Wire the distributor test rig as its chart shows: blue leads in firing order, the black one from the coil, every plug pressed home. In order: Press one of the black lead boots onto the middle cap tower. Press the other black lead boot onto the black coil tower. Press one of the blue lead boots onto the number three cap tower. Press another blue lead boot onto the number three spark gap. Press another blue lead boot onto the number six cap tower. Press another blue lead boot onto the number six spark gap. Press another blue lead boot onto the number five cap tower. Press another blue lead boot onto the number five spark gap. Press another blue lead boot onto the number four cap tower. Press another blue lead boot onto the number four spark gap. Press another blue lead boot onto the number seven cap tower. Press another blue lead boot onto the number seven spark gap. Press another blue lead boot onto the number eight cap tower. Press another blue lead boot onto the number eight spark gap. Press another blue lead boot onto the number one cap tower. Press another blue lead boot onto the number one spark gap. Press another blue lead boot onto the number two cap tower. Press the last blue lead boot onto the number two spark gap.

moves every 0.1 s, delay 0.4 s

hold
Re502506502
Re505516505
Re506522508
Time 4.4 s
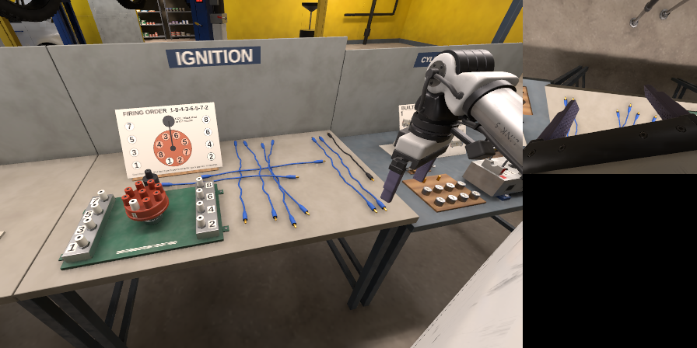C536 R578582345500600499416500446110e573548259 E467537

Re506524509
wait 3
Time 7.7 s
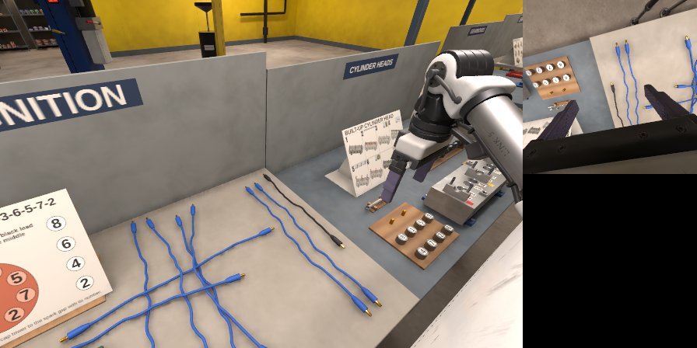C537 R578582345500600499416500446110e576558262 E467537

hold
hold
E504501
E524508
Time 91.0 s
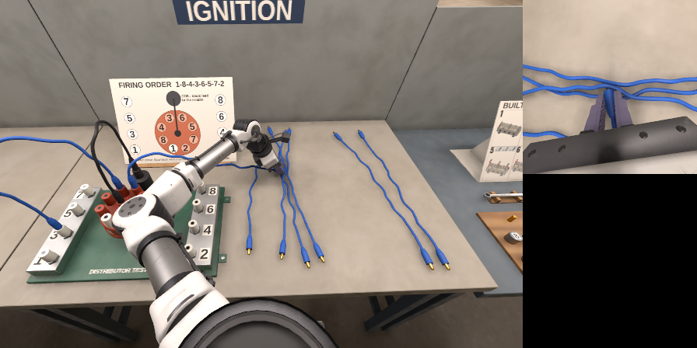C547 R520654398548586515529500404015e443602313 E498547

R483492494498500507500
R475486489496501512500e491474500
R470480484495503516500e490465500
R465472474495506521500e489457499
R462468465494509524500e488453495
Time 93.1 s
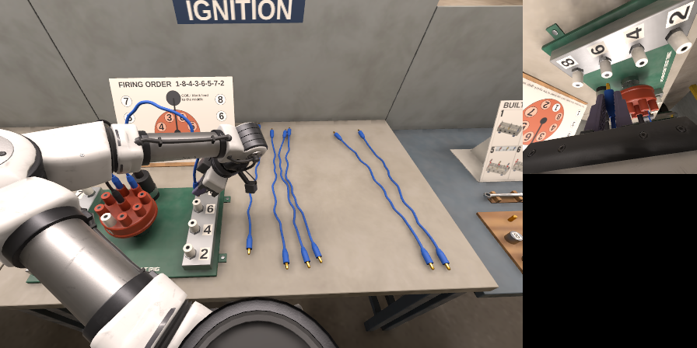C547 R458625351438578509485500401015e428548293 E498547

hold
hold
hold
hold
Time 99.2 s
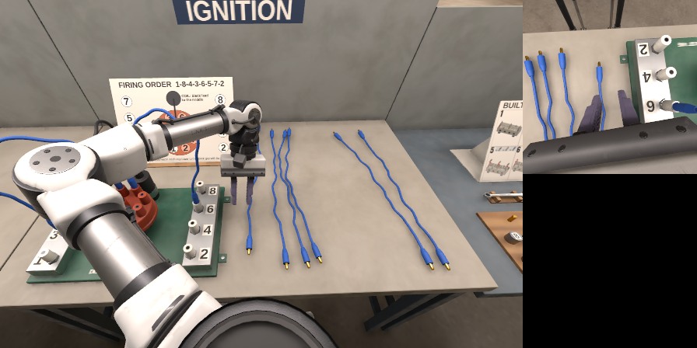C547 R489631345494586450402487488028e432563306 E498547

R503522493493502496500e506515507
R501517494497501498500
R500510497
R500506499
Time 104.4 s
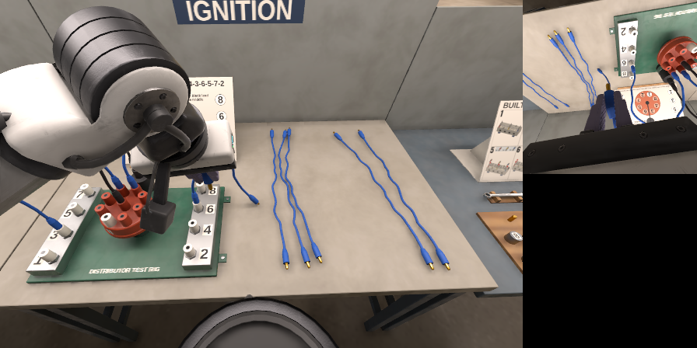C547 R476573316501590543401507490015e412558238 E498547

R451538529509491503500e504539489
R453538532510491502500e505537494
R456538533510492503500e505536498
R464534533508494502500e503530505
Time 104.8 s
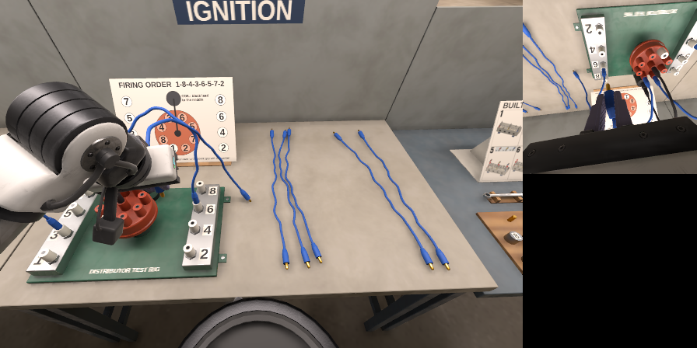C547 R452585322490587549402501479015e412575227 E498547

R472529530505496502500
R482525525
R490521520501499500500
R496516513
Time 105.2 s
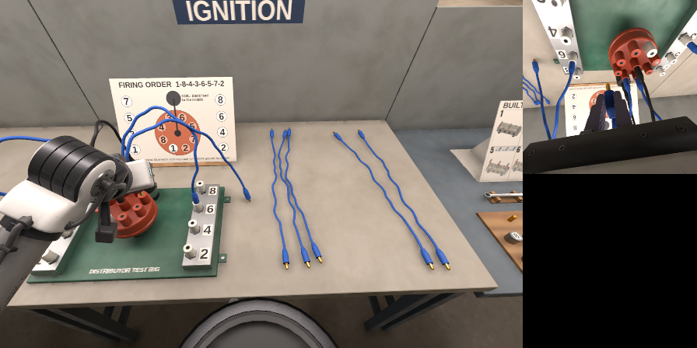C547 R430602336480578559406501467015e414593224 E498547

R498511507
hold
R500502501
hold
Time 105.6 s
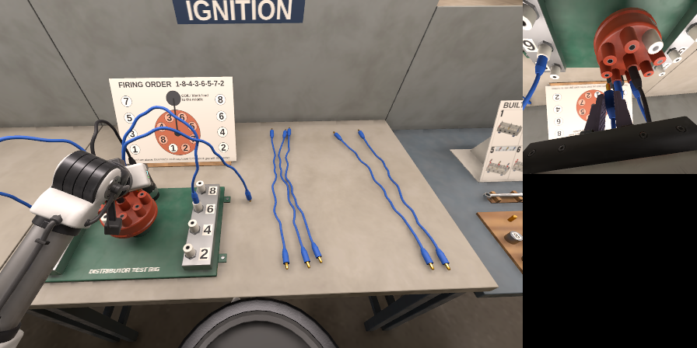C547 R424610345477576561407501464015e414598228 E498547

hold
hold
hold
R500502500501500501500
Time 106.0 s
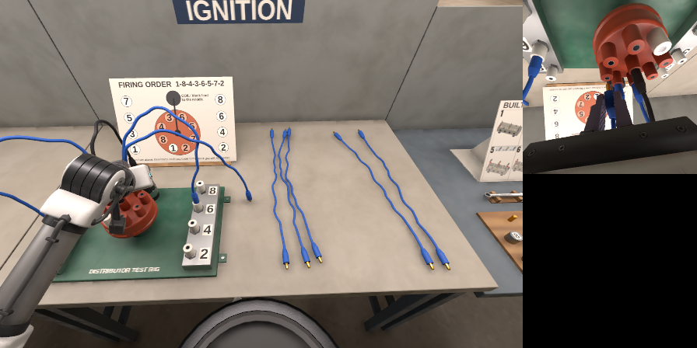C547 R423613347477576561407501464015e414599229 E498547

R499504500502500501500
R500506500
R500506500
R500506500
R500506500
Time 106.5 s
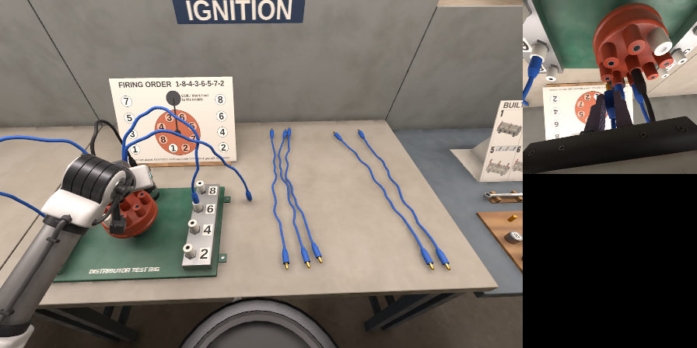C547 R423614347477576561407501464015e414600229 E498547

R500506500
R500506500
R500507500
R500508501
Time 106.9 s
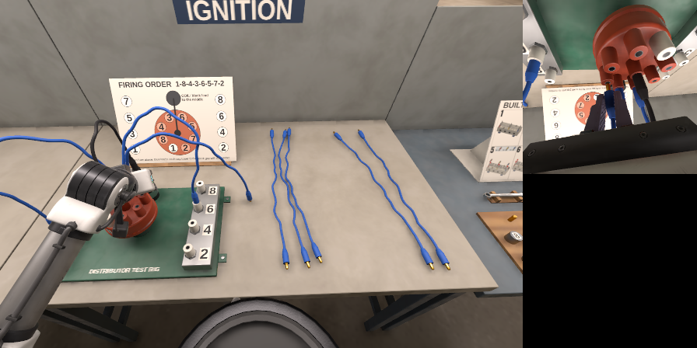C547 R423616347477575562407501464015e415602228 E498547

R500508501e501501500
R500508501e500499498
R500510501e501502499
R500511501
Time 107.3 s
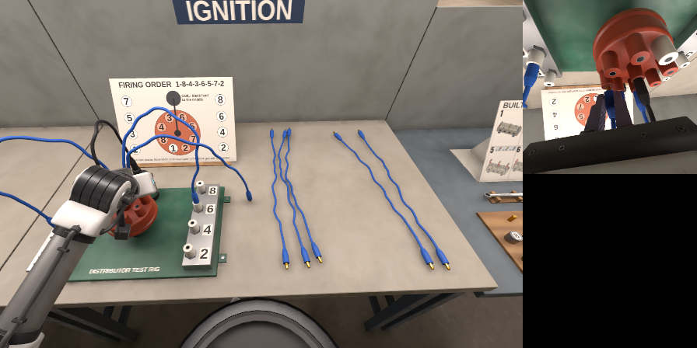C547 R423618347476575562407501464015e416604228 E498547

R500513501
R500512501
R500512501
hold
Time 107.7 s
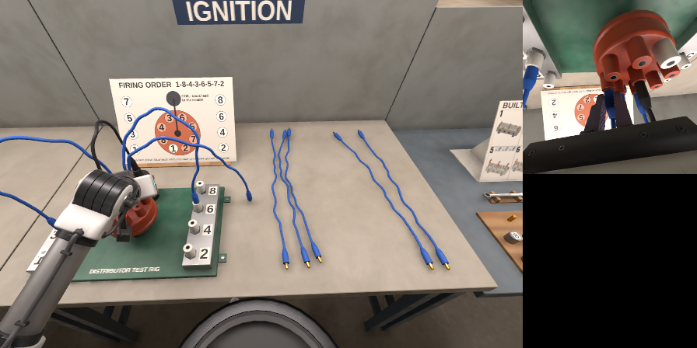C547 R423620347476574563407500464015e416604227 E498547

hold
hold
R500506500
R500502500497500499513
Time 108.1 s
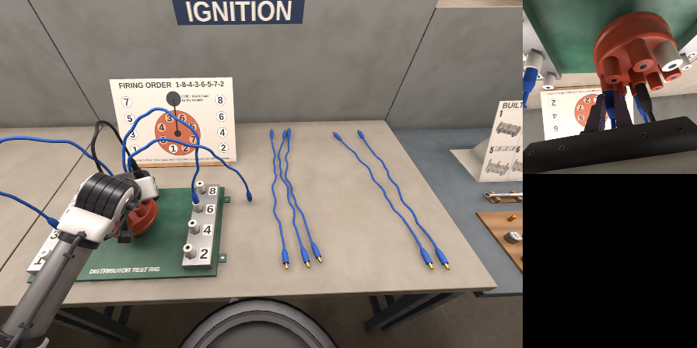C547 R423621347476573564407501464015e416605227 E498547

R501501499
hold
R500500499
hold
hold
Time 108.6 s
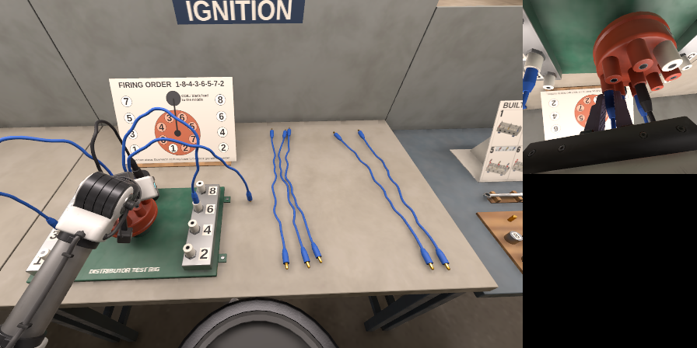C547 R423620347476574563407501464015e416605227 E498547

R501500499
R503496493
R506490486
R511482478499499500500
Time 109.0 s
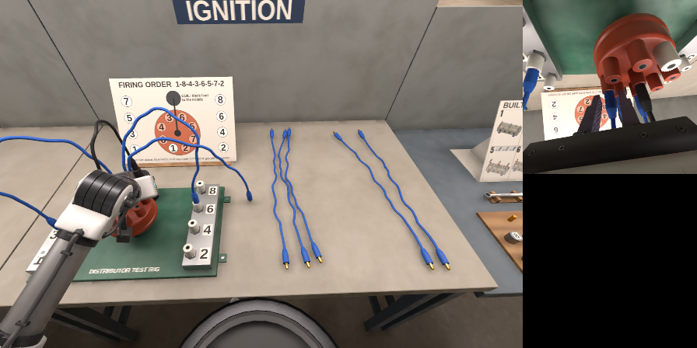C547 R423620347476575562407500464028e416604227 E498547

R518476474497499499500e498481489
R532471478491496498500e488462513
R545470484484493496500e481446543
R554472493481491495500e480441563
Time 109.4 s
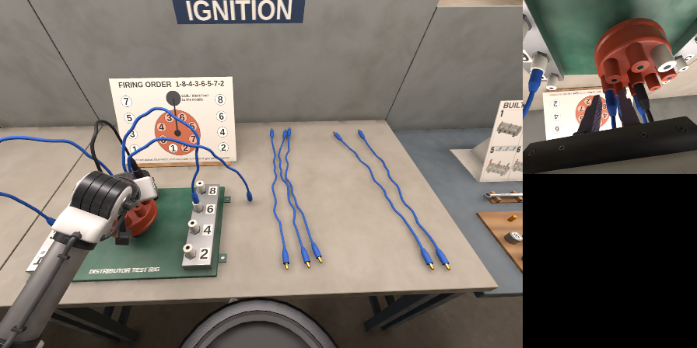C547 R425618344476575562407500464028e416604225 E498547

R558475499483490494500
R560480506488490493500e499432563
R562487512494491493500e508428552
R563494518500491493500e513448553
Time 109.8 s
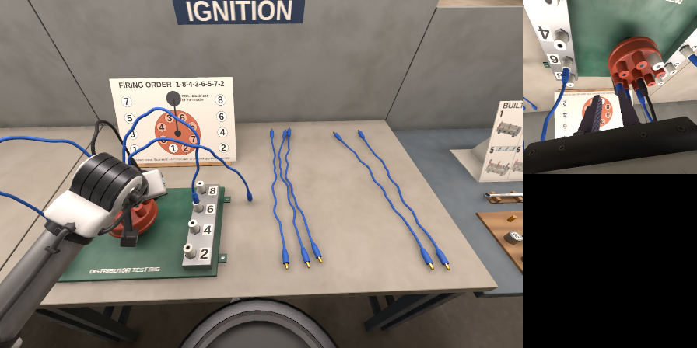C547 R437607335475583551409498459028e412590230 E498547

R563500523504491493500e515473559
R560506527507491494500e519484562
R558509529508490495500e524487563
R555513531508487496500e531489565
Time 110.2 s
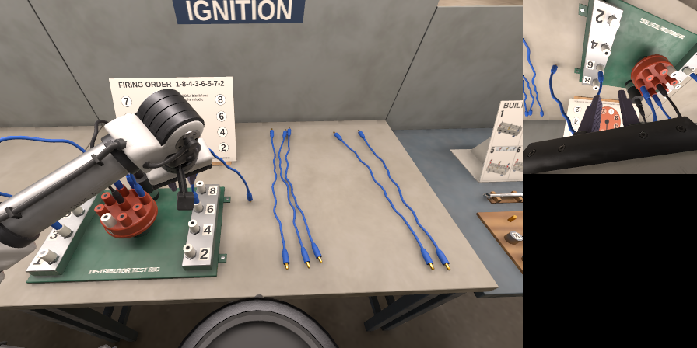C547 R461599336477592532415498447028e411563255 E498547

R552517534508485497500e538491565
R549521536506483498500
R546524537505482499500
R542527538504480500500
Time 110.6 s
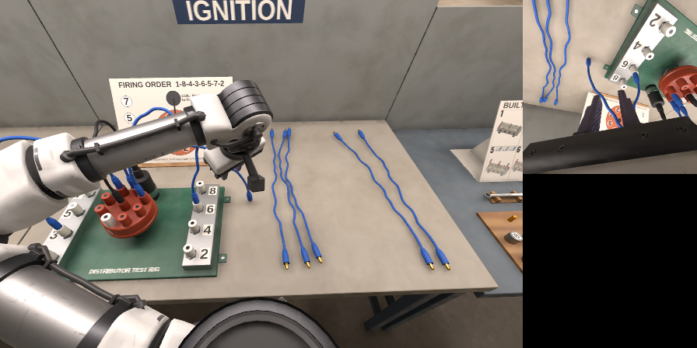C547 R487600346480591536424509436028e420554281 E498547

R539530539503479501500
R537533539502479501500e558517546
R535535538502479501500e556519538
R528534532502482501500
